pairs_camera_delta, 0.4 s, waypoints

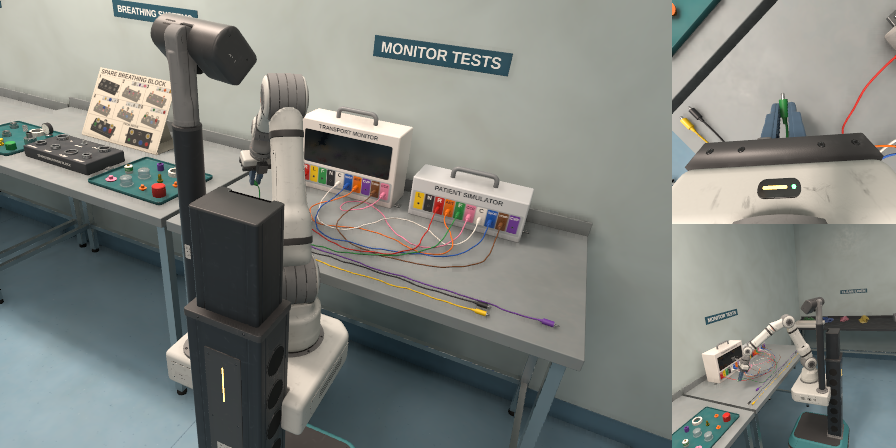R -264 -142 1579, -25 61 75, 90 -14 42, 11. Base. Camera 1557, 7 -88 -47

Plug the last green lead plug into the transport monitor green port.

position x=+110 y=-17 z=+49 rotation rx=-1.7 ry=+23.1 rz=+11.8 grip=-11 | base forward=+0 left=+0 turn_left=+0.0
